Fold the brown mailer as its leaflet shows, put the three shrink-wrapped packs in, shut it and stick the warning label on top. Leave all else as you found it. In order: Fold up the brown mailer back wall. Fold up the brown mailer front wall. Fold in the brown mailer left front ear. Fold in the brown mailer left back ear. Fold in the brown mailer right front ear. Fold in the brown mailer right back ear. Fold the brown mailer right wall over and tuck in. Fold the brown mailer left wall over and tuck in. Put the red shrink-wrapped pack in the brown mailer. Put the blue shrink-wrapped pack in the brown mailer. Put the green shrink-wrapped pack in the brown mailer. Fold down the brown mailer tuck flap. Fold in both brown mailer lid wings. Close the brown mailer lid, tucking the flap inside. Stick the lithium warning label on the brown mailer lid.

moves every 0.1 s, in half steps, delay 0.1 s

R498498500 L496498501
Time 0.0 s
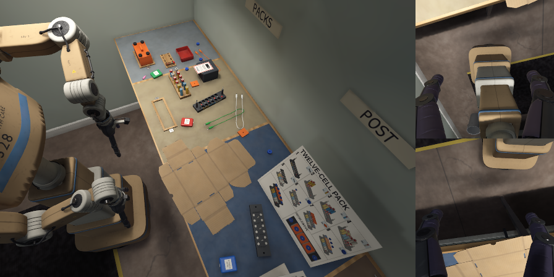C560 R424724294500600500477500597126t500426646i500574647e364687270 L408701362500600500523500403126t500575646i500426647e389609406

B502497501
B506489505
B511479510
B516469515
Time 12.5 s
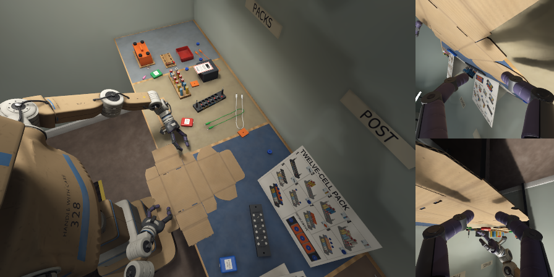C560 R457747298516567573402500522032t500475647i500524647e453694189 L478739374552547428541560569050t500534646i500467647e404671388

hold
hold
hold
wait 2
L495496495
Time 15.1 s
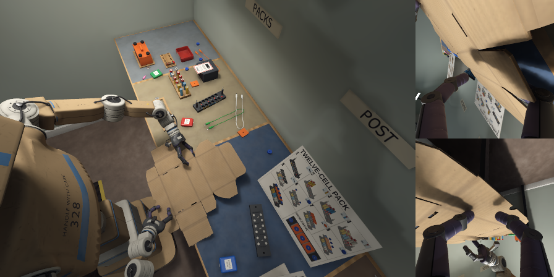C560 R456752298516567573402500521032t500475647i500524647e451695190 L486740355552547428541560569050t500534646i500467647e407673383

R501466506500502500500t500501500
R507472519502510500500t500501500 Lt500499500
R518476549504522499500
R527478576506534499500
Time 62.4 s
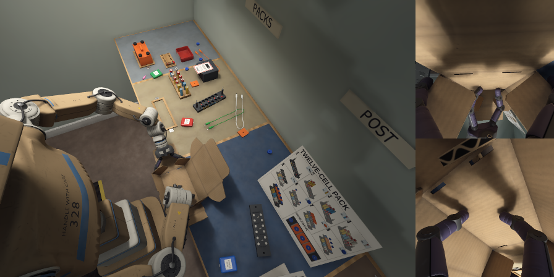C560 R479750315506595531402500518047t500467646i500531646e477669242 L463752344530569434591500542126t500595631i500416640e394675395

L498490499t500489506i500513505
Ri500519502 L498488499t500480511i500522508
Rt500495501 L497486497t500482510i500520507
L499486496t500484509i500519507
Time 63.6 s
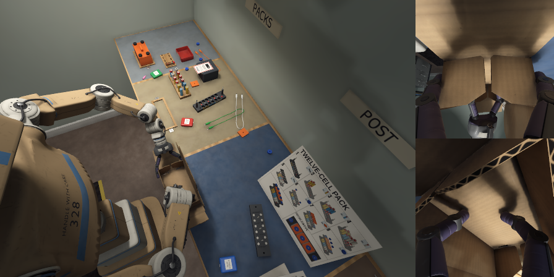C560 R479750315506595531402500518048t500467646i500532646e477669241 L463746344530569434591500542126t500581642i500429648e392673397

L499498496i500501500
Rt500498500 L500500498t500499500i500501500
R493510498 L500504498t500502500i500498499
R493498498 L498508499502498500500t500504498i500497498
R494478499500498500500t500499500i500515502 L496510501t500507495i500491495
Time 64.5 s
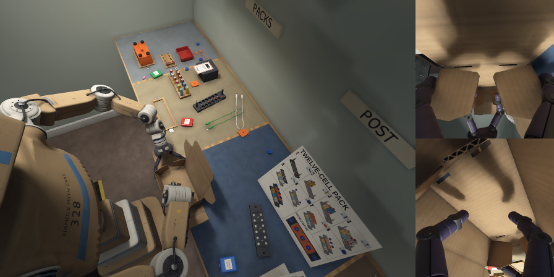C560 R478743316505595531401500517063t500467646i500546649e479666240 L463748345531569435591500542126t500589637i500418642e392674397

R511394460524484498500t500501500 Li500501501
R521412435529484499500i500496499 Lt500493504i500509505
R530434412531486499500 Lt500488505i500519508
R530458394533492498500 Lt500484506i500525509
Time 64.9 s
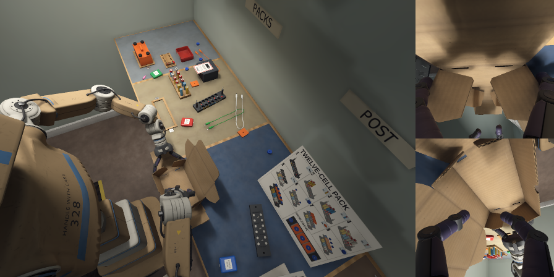C560 R480719309503587548400500506047t500468646i500532647e485659222 L463749345530569435591500542126t500584640i500414639e392674397

R525478381533500498500e453502314 Li500520507
R515490383533508500500 Lt500505499i500493499
R503496403531516501500 Lt500515494i500483494
R494504423528526504500 Lt500513494
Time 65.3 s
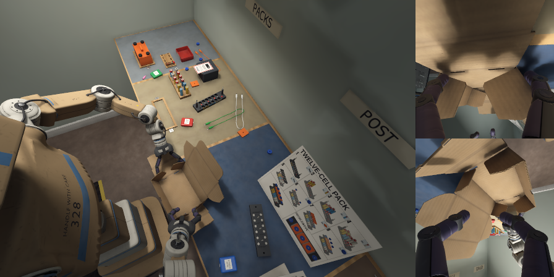C560 R486713286504574567400500506046t500468646i500531646e477660184 L463749344530569435591500542122t500572646i500433647e392674397

R484514442527538508500 Lt500505497i500492496
R478524450526548514500 Lt500501499
R475530457525554519500
R477534464527554518500
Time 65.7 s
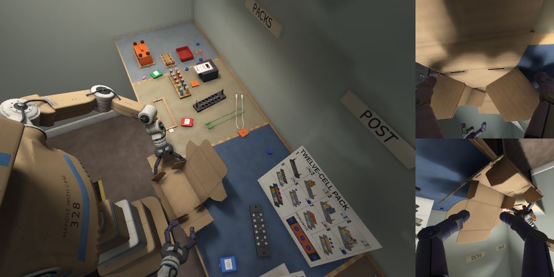C560 R484716272520560577406490532046t500468646i500531646e461658164 L463749344530569435591500542126t500584640i500417641e392674397

R483538471529552516500
R488542476530548515500
R492550477535548516500
R493556481536546514500
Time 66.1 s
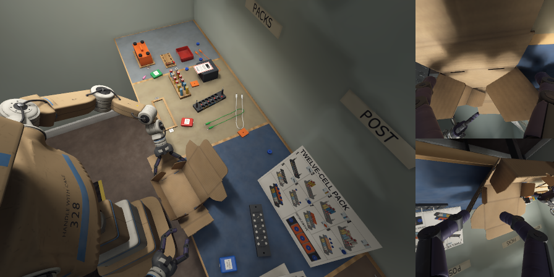C560 R481724265542549577427468560046t500468646i500531646e452665160 L463749344530569435591500542126t500584640i500417641e392674397

R493554487536544512500
R495548497534544512500
R502536508531540511500
R511528520529538509500
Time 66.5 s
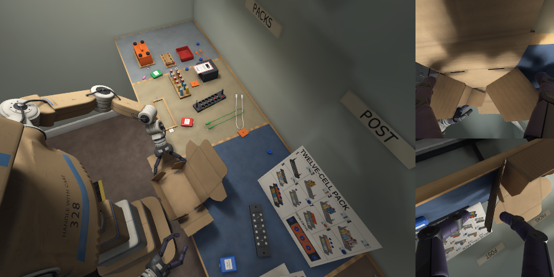C560 R481735262561536570453445569046t500468646i500531646e441682165 L463748344530569435591500542126t500584640i500417641e392674397

R517520529524534506500e469566561
R516512525517524504500
R508504515
hold
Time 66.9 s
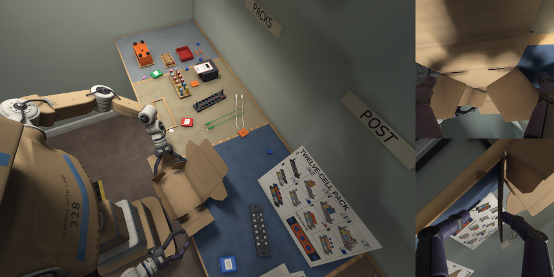C560 R485740266575528560473430566046t500468646i500531646e433695176 L463749344530569435591500542126t500584640i500417641e392674397

hold
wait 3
L496498501
hold
L496498501
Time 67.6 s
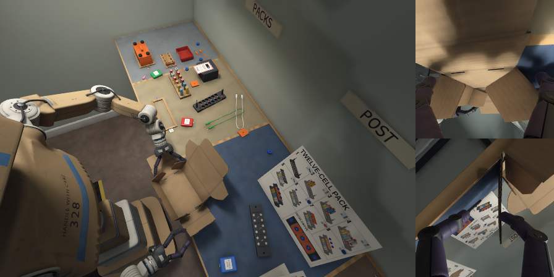C560 R485741267575528560474430566046t500468646i500531646e433696177 L463749344530569435591500542126t500584640i500417641e392674397

hold
hold
R501486496494488499500 Lt500504497i500495497
R504474491490472500500 Lt500516487i500482488
R505466488485462499500 Lt500517487i500482488
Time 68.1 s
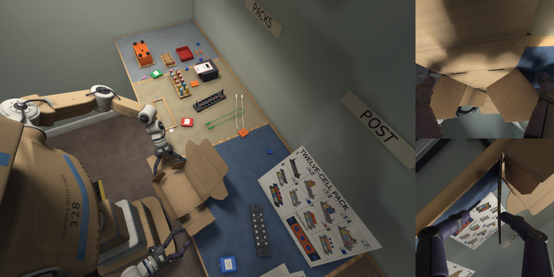C560 R485740266573529562471431566046t500468646i500531646e435694175 L463749345530569435591500542126t500585639i500416641e392674397

R505460486483456496500 Li500487491
R504460491482456492500
R505458495479456491500 Lt500501499
R508454498476454485500 L494498501500496500500
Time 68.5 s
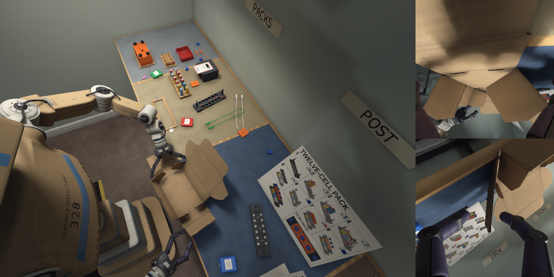C560 R486732265554535577450440563046t500468646i500531646e447677165 L463749344530569435591500542126t500602627i500398629e392674397

R510454500473454482500 L490500502500490500500
R512454505471454480500 L486500503500486500500
R514456507468454479500 L484500502500486500500
R517458510470454478500 L484502504500486500500
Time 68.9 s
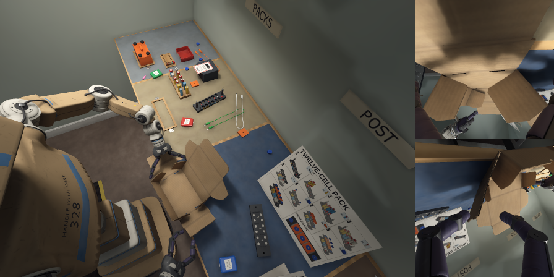C560 R488724265532546583425459552046t500468646i500531646e454661161 L462749345534570437588500548126t500602627i500398629e388676398

R518462514472454478500 L484502502500488498500
R519468520476452477500 L485502499500492498500
R519470528480448476500 L491502496500496500500
R517474537480448478500 L494504491
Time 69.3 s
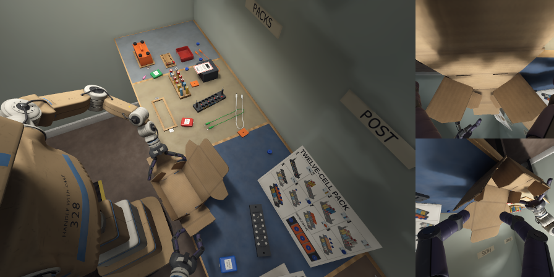C560 R492716268513558580405483527046t500468646i500531646e461656164 L459750345540569440584500555126t500602627i500398629e382678400

R515478544479452480500 L495504487
R505486556478464485500 L497504486
R492492570475476492500 L497502488
R475498591470484495500e569494625
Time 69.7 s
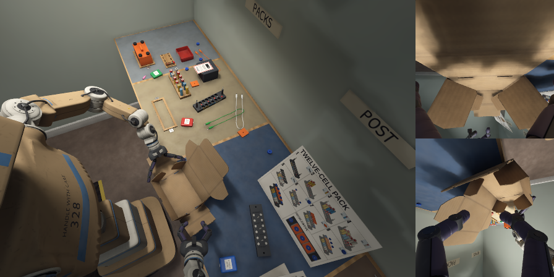C560 R495713277496569573400499495046t500468646i500531646e473658178 L458751343540570440583500555126t500602627i500398629e382679399

R460506608466490496500 L496498499
R452520608466500496500
R447536597467508498500
R452558575468514497500
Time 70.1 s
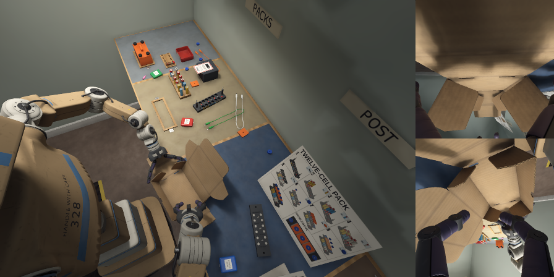C560 R488715298493583555401500488046t500468646i500531646e485657207 L458752342540570440583500555126t500602627i500398629e382679399

R466576554472516496500
R480586529479514499500
R492588510485510499500
R498582500489506498500
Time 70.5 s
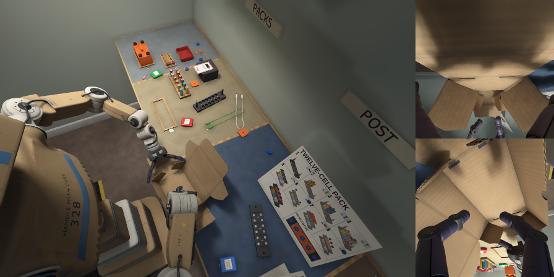C560 R481729310498592538400500497046t500468646i500531646e483661232 L458752342540570440583500555126t500602627i500398629e382679399

R500574498491506498500
R499556496
R499534496 L499498496
R499522496 L504498491
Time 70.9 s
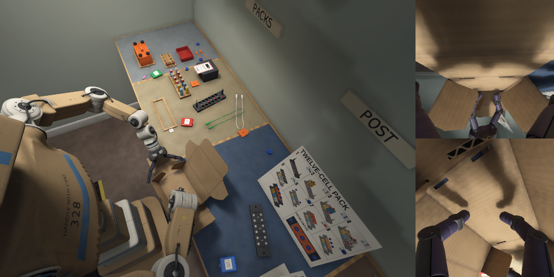C560 R481748311501595530400500502046t500468646i500531646e479668237 L458752342540570440583500555126t500602627i500398629e382679399

R498516499 L508500484
L513502478
R497514497 L515504476
Ri500500502 L514504480
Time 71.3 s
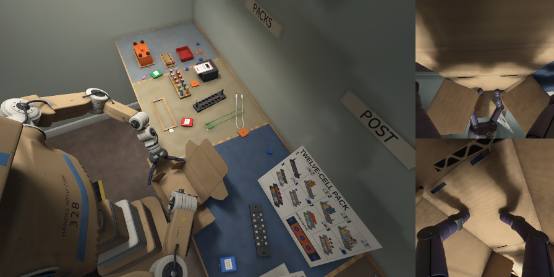C560 R481750311501595531400501502046t500468646i500531645e479669237 L460752339540570440583500555126t500602627i500398629e384680397

Ri500499502 L509502486
L504498491
hold
Ri500499502
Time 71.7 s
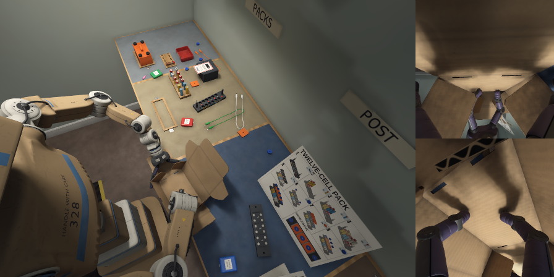C560 R481750311501595531400500502046t500469646i500531646e479669237 L462753336540570440583500555126t500602627i500398629e387681395

hold
Lt500494505i500507504
Lt500488510i500513508
Rt500500501i500499503 L498496500t500489509i500513508
L497494503t500486510i500512508
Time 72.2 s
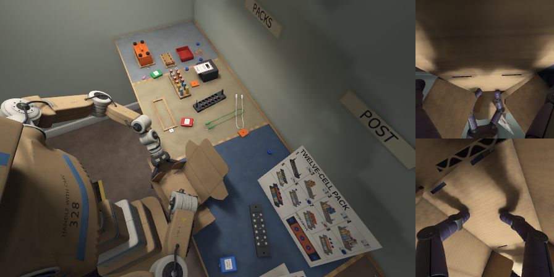C560 R481750311501595531400500502046t500469646i500531646e479669237 L462753336540570440583500555126t500594633i500407634e387681395

L496494501t500499501i500513509
L496494501t500499501i500506504
L498492500t500496502i500504501
L500490500t500488506i500509503
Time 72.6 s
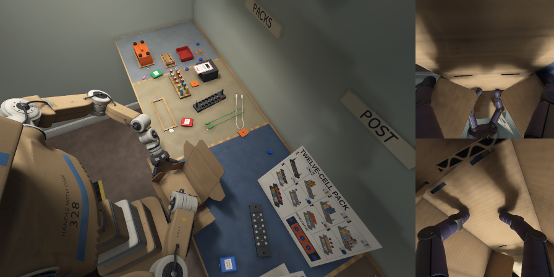C560 R481750311500595531400500502046t500468646i500530647e479669237 L461752337540570440583500555126t500590636i500417641e386681396

L500492500t500483507i500517505
hold
Ri500500501 Lt500484507i500519507
Lt500483508i500519508
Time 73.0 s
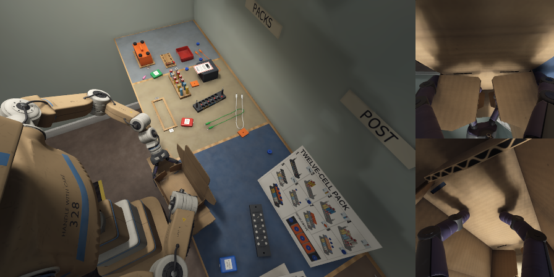C560 R481750311500595531400500502046t500468646i500531647e479669237 L461751338540570440583500555126t500579642i500426644e385680396

R500498498500500500500i500501501 L500498498
Lt500485506i500519506
Li500520506
Lt500486505
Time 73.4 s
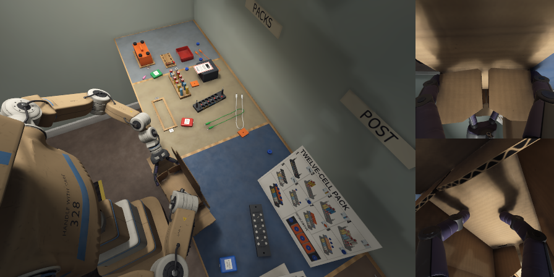C560 R481749311500595531400499502046t500468647i500531647e479669237 L462751338540569440583500556126t500575645i500427646e385680397

Rt500500499
R497502497 Lt500491504i500514505
R497510495i500501500 L502502489t500493503i500510504
R498516492501500498500 L503502487t500495502i500507503
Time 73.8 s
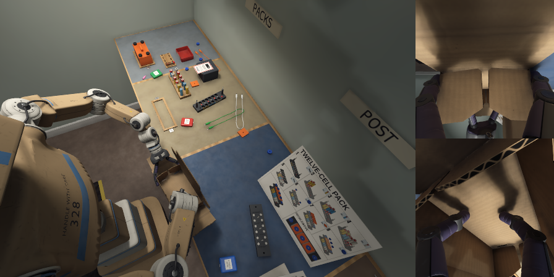C560 R481750311500595531400499502045t500468646i500530647e479669237 L462751338540569441583499556126t500576645i500426646e385680397

R500516492 L503498489t500496502i500505502
R500516492t500500501i500502501 L502492489i500504502
L502488489t500496501i500503501
L502484491t500496502i500502501
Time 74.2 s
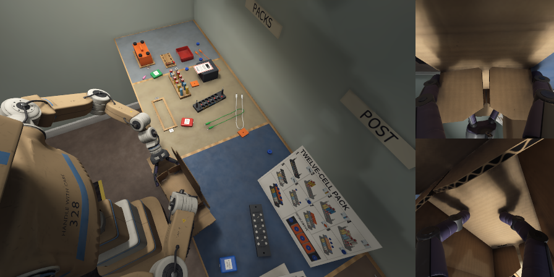C560 R481750311501595532400500502045t500469645i500531646e479669236 L462750338540570441583500556126t500578645i500426646e386680396

Ri500501502 L502480491
L501480494500502500500i500502501
Rt500498501 L501482494t500496502i500502501
L501484494
